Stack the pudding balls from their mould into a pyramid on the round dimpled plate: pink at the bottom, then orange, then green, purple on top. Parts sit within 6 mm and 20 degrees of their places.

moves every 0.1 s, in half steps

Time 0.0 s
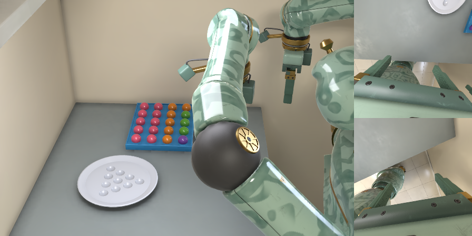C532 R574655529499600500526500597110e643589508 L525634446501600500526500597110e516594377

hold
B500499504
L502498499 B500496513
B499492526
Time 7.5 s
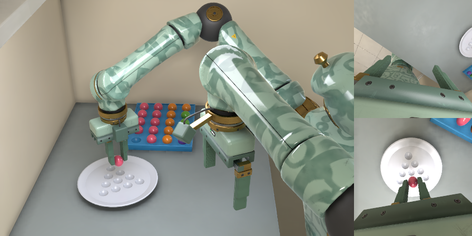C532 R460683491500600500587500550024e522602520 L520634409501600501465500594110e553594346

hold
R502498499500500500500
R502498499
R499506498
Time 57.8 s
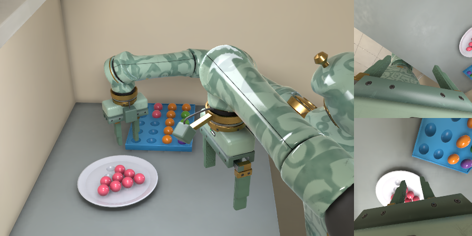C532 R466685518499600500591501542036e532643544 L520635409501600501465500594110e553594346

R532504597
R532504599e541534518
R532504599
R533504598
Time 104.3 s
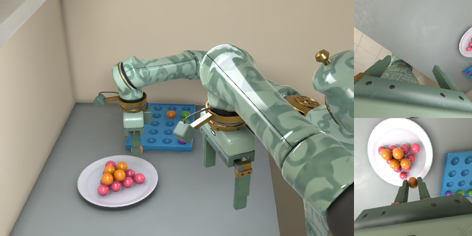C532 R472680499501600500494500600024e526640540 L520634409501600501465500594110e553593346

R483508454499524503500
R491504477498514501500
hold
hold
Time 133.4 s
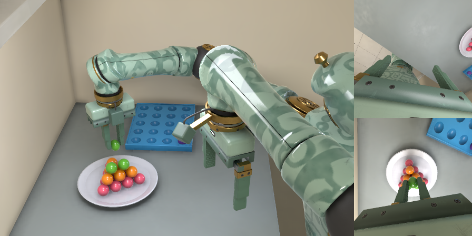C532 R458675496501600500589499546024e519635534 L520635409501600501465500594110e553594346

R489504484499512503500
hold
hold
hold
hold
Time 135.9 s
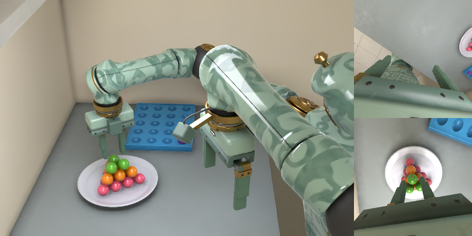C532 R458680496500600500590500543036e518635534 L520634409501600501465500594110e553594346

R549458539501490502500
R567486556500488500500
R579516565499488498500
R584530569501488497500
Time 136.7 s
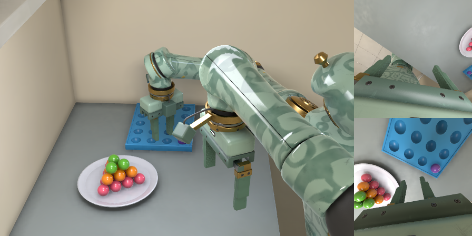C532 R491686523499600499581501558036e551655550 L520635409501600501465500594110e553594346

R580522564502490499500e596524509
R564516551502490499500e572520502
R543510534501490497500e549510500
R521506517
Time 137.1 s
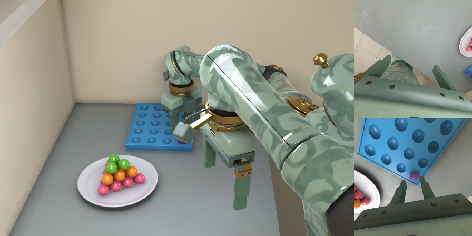C532 R503689533500600499577500564036e567659551 L520634409501600501465500594110e553594346

hold
hold
hold
R501514502
R499530503
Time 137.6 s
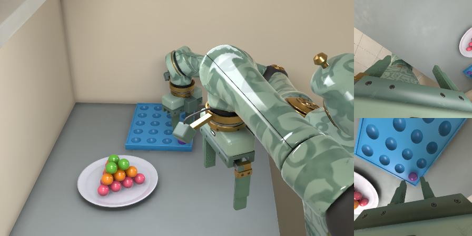C532 R503690533501600500577500564036e568660551 L520634409501600501465500594110e553594346

R499534503
R501528502501500502497
R502518499501500502496
R502510499
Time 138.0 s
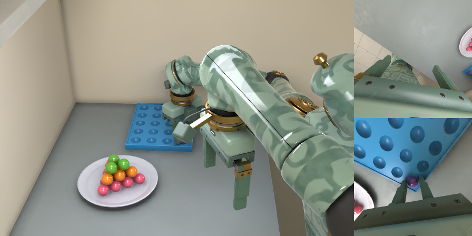C532 R503697533500600500577500564032e570664550 L520634409501600501465500594110e553594346

R500504500500500500497
hold
R500500500500500500497
hold
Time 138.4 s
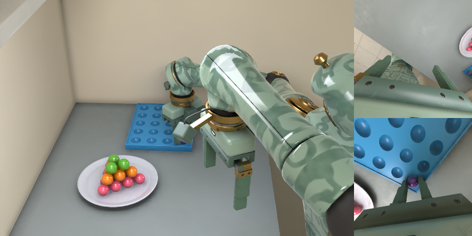C532 R503697533500600500577500564028e569664550 L520634409501600501465500594110e553594346

hold
hold
R503482501
R503458501500500500497
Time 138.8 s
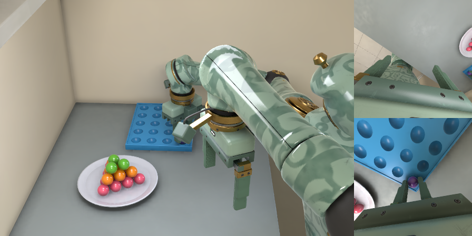C532 R503695533500600500577500564026e569663550 L520635409501600501465500594110e553594346

R499428498500500500496e485456510
R493404493e472440509 Le500498500
R479400480e456430506
R463408464e438434501
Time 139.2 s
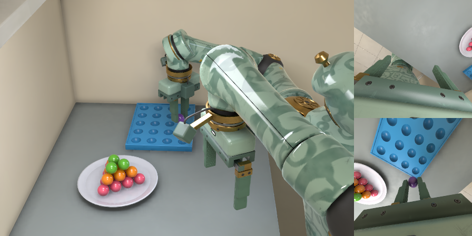C532 R500675531500600500577500564024e564651552 L520634409501600501465500594110e553594346

R442438443e418452493
R427466429e398474482
R420484422e393486474
R419490420e399486465
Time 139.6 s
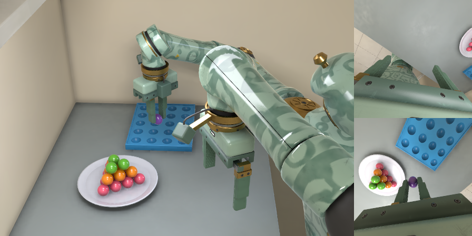C532 R483668515501600500577499564024e543644548 L520635409501600501465500594110e553594346

R421492421e404482462
R422496422e413470455 Le500500500
R421502423e422464454
R424506428e433460452
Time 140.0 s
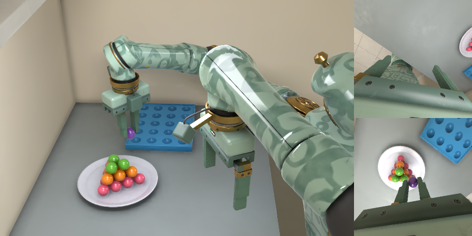C532 R466668498501600500577499564024e524638538 L520635409501600501465500594110e553594346

R443510445499498503500e451468461
R462508463e469482473
R481506484e484494487
hold
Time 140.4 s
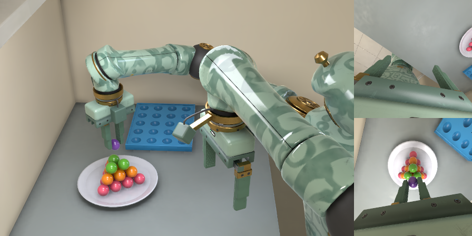C532 R459670491501600500576500565024e516633532 L520635409501600501465500594110e553594346

hold
R503498501
R500502500
R500518500
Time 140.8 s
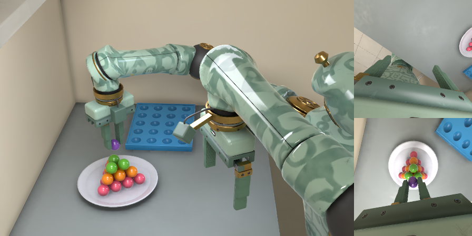C532 R459671491500600500576500565024e516633532 L520634409501600501465500594110e553594346

R503532501e505504507
R503536501
R502530499
R502522499
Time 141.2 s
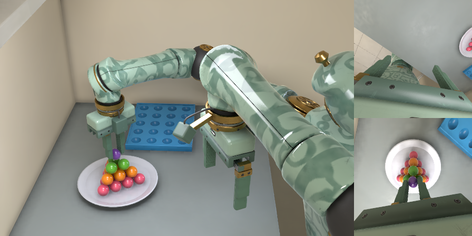C532 R459678491500600500576500565024e517635533 L520635409501600501465500594110e553594346

R500512500500500500512
hold
R503500501
hold
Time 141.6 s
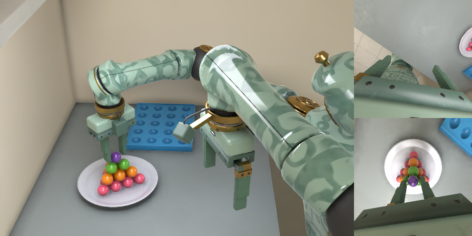C532 R459679491500600500576500565036e517635533 L520634409501600501465500594110e553594346

hold
hold
R500480500
R502458499500500500540
R507430495500500500540
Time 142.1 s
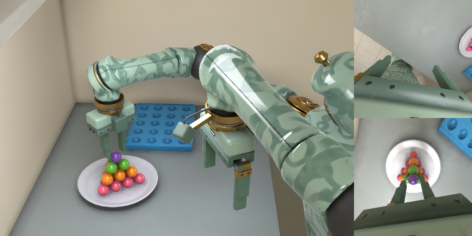C532 R459675491500600500576500565045e517634533 L520634409501600501465500594110e553594346

R515414487500500500540
R537424465500500500535
R559450445
R567476439e512462497
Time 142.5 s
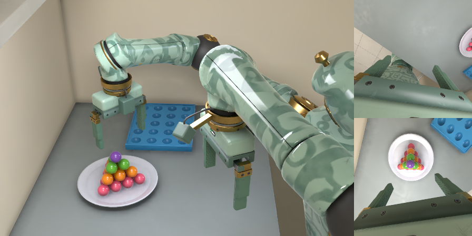C532 R467660484500600500576501565110e518626531 L520634409501600501465500594110e553594346

R562494443e512464497
R547500458e509472496
R531500474e508478497
R515500487
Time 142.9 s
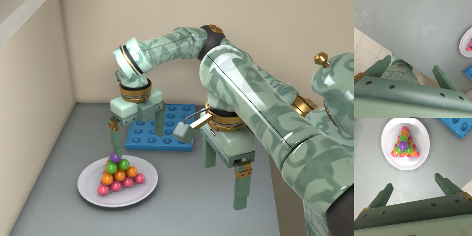C532 R477659474500600500576500565110e520620531 L520634409501600501465500594110e553594346

hold
hold
hold
hold
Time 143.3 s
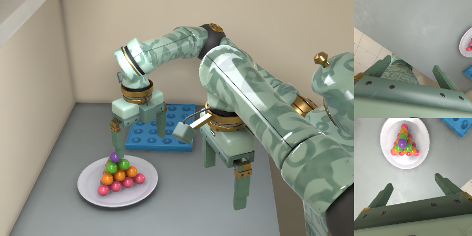C532 R478659474500600500576500565110e520619531 L520635409501600501465500594110e553594346

hold
hold
hold
hold
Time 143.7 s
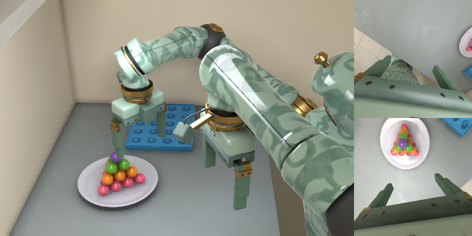C532 R478659474500600500576500565110e520619531 L520634409501600501465500594110e553594346

hold
hold
hold
hold
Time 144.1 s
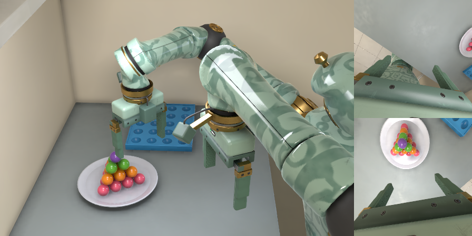C532 R478659474500600500576500565110e520619531 L520634409501600501465500594110e553594346

done
